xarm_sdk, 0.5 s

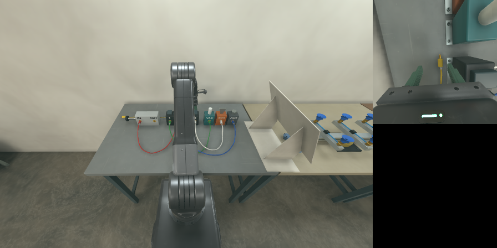R 730 -77 77, 0 -18 -98, -100 -2 0, 63. Base. Head 0 45. Camera -85 0 708, 71 0 -71, 0 -100 0
arm.set_servo_cartesian([729.8, -77.5, 76.6, 179.9, -10.3, -88.9])
arm.set_gripper_position(490)
base.move(0.0, 0.0, 0.0)
head.move(0.0, 44.8)

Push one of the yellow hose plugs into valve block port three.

arm.set_servo_cartesian([733.4, -76.7, 40.6, 179.1, -10.0, -89.3])
arm.set_gripper_position(521)
